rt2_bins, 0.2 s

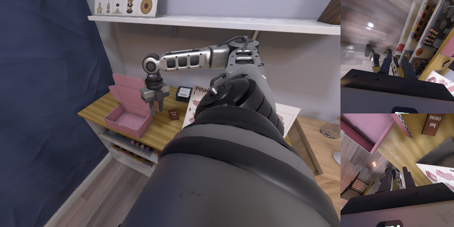R 316 -389 991, -5 8 -100, -48 -88 -5, 30. L 354 175 940, 7 -40 -91, 16 -90 41, 30. Base. Head -62 44. Camera 78 -73 1351, 34 -64 -69, -88 -47 0

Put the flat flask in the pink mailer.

0 118 84 129 130 132 130 186 128 128 128 128 128 128 185 128 128 128 128 128
